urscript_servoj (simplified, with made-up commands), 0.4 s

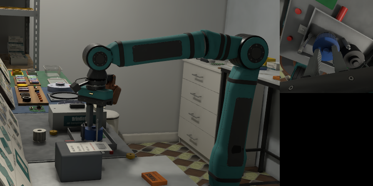R joints -5 -11 109 0 82 139, 544 46 72, 0 0 -100, 72 -69 0, 25. Base. Camera 708 1407 465, -22 -95 -20, -98 21 6
servoj([-0.0958, -0.1876, 1.9008, -0.0028, 1.4246, 2.4282])
rq_move(198)
set_base([0.000, 0.000, 0.0000])

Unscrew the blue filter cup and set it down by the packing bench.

servoj([-0.0956, -0.1855, 1.9004, -0.0039, 1.4269, 2.9132])
set_base([0.000, 0.000, 0.0001])
